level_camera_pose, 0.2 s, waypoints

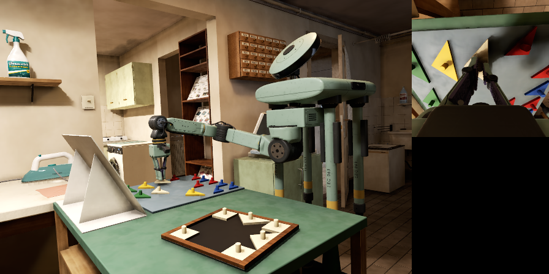R -218 247 1257, 0 100 0, 82 0 57, 9. Base. Camera 294, 0 6 100, 100 5 0
R445562564500600500582500557009 B500500500

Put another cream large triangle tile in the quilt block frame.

R446557562500600500580500560000
